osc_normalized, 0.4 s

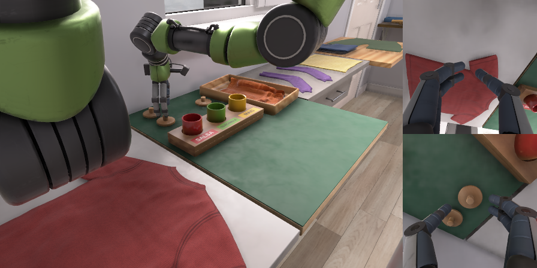R 583 -134 850, -1 0 -100, -73 69 1, 68, tips 0 -43 145, 12 42 147, -12 42 146. L 517 180 922, 0 0 -100, 28 -96 0, 19, tips 0 19 145, 12 -17 146, -12 -17 147. Base. Camera -63 250 1173, 67 -55 -50, -65 -76 -3

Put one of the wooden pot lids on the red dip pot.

[-0.002, 0.003, -0.016, -0.003, -0.012, 0.000, 0.29, 0.000, 0.079, 0.000, 0.000, -0.080, 0.000, 0.000, -0.082, 0.000, 0.000, 0.000, 0.000, 0.000, 0.000, 0.000, 0.70, 0.000, 0.000, 0.000, 0.000, 0.000, 0.000, 0.000, 0.000, 0.000, 0.000, 0.000, 0.000]
